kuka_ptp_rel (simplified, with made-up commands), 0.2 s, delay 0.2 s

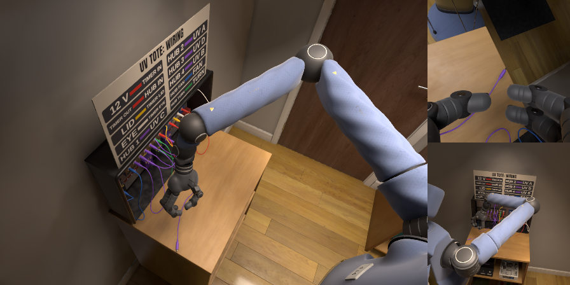R joints 101 21 -108 104 -58 25 96, 651 95 174, -29 29 -91, 19 95 25, 19, tips 0 -21 159, 15 20 160, -15 20 160. Torso joints 774. Base. Camera 311 341 1132, 41 -45 -79, -68 -73 7

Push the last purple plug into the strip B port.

PTP_REL {A1 -0.05, A2 -0.91, A3 0.04, A4 -0.89, A5 -0.87, A6 0.42, A7 1.34}
GRIP(18.7)
